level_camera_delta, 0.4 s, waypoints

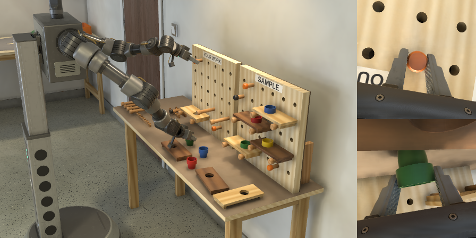R 56 1033 2261, 46 58 67, -83 0 56, 48. L 89 671 2490, 75 55 37, -44 0 90, 25. Base. Camera 1076, 0 38 93, 100 1 0

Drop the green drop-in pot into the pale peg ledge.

R500500500499500500494 L500500500500500500515 B500500500
